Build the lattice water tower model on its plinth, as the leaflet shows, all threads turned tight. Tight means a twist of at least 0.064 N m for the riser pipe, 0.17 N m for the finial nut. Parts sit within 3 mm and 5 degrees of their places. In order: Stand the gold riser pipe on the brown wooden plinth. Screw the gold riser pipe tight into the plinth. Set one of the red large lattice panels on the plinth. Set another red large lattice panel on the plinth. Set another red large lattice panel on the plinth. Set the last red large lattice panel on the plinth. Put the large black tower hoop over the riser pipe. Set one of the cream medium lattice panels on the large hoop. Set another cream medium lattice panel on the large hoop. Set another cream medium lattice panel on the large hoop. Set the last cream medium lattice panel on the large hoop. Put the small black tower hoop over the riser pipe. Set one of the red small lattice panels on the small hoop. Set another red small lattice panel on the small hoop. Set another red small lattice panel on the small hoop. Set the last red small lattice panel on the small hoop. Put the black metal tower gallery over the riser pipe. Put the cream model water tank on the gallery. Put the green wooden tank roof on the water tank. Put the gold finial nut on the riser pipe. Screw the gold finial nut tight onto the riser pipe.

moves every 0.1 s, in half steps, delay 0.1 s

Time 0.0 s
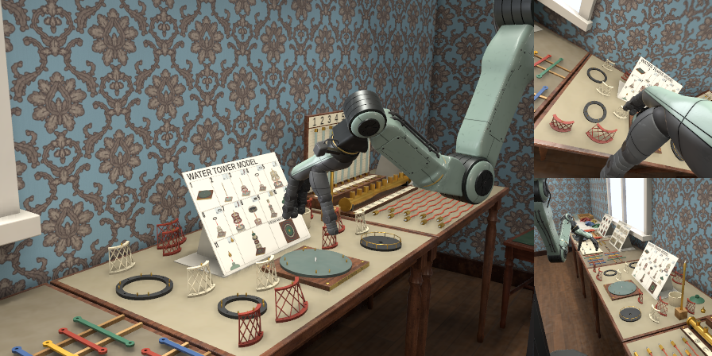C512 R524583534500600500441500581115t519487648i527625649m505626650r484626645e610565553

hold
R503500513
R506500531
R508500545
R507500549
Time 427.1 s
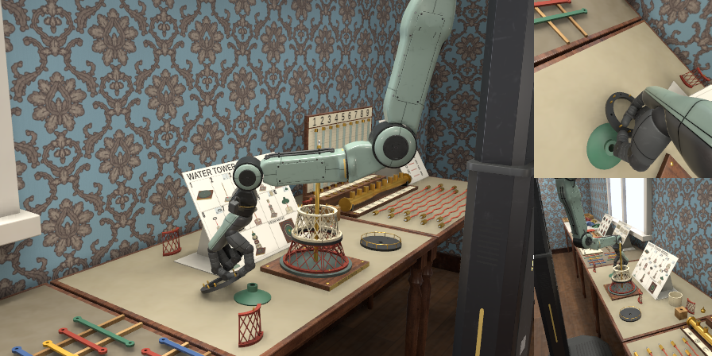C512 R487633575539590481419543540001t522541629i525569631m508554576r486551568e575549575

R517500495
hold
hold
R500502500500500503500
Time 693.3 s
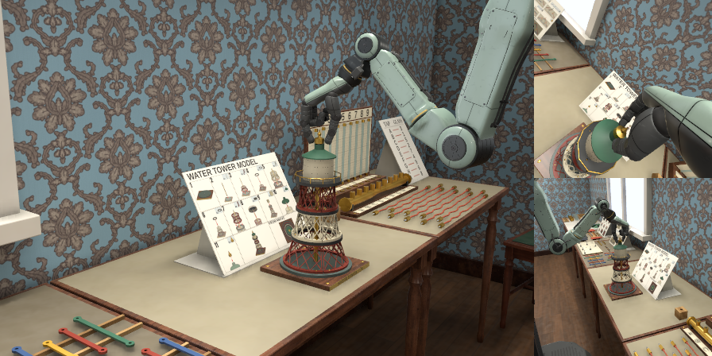C512 R536552619500600500407500538015t518532649i522578650m508554584r486550575e612548563

Rt486508499i513492499
Rt493509499i507492499
Rt502510499i499491498
Rt508511499i494489498
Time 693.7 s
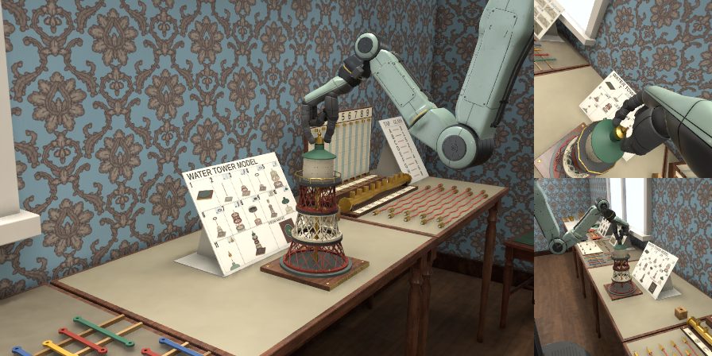C512 R536552619500600500407500538004t502539648i537571650m508554584r486550575e612548563

Rt509510499i494489497
Rt509506500i495492498
Rt510506499i496493497
Rt511506499i495494497
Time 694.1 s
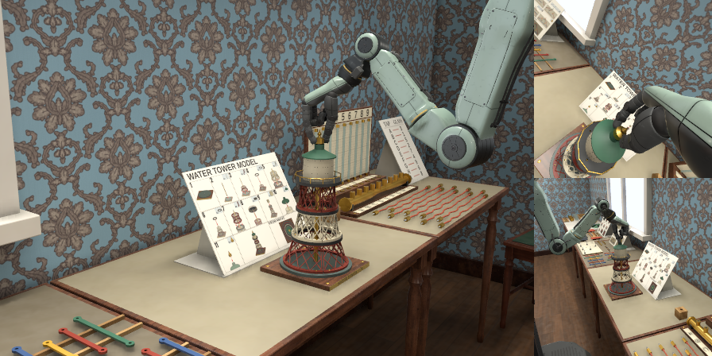C512 R536552619500600500407500538000t506542649i534568650m508554584r486550575e612548563

Rt512506498i494493496
Rt512507498i493493497
Rt512508498i493492497
Rt512509497i495491497
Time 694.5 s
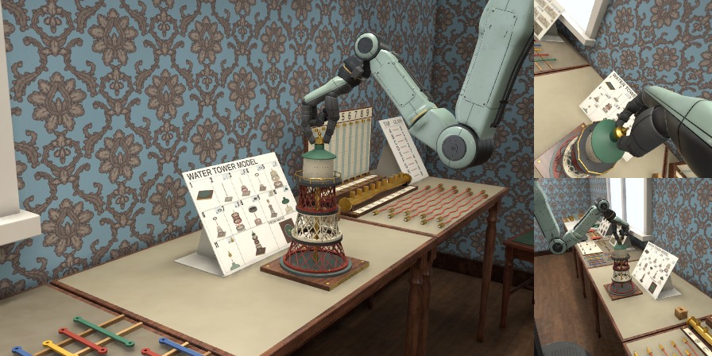C512 R536552619500600500407500538005t511538649i528572650m508554584r486550575e612548563

Ri496490497
Rt508511497
Rt502498500i498503500
Rt501495500i500505500
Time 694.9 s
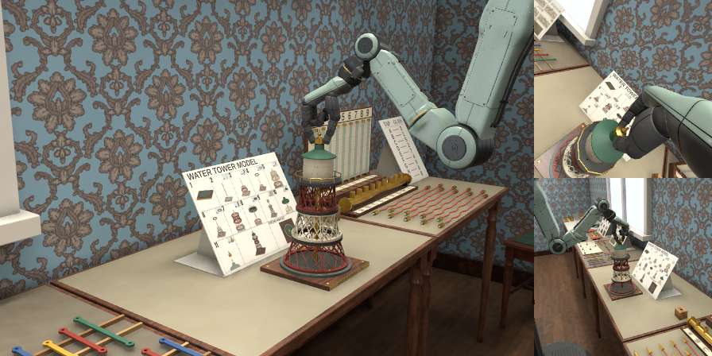C512 R536552619500600500407500538008t519536649i521574651m508554584r486550575e612548563

Rt498495499i502504499
Rt493498500i507501500
Rt487504500i512497500
R500500500t485508500i514493500
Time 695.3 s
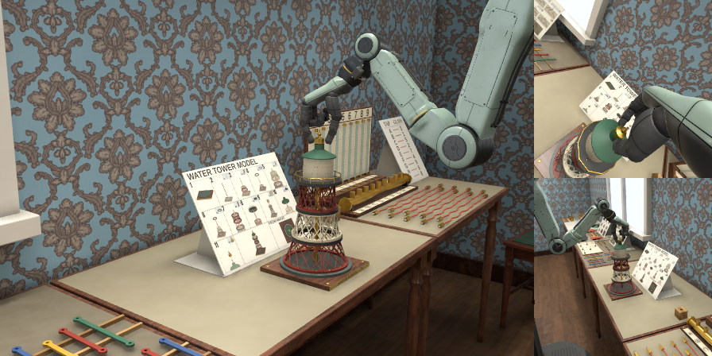C512 R536552619500600500407500538015t515532649i526578650m508554584r486550575e612548563

Rt489509500i509492500
Rt498509500i502491499
Rt506511499i495490498
Rt510511499i494489497
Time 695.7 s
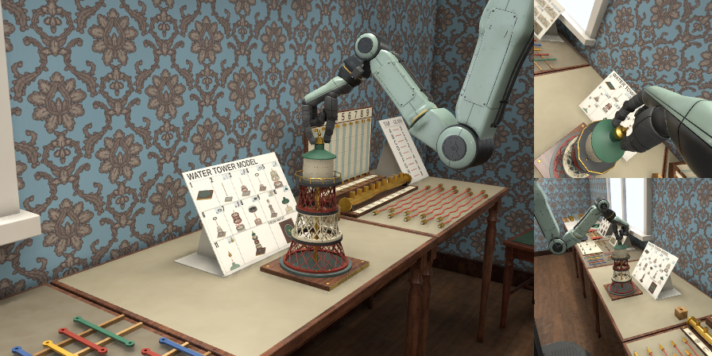C512 R536552619500600500407500538000t503542649i537568650m508554584r486550575e612548563

Rt510506499i495492497
Rt510505499i495493497
Rt510505499
Rt510506499i494493497
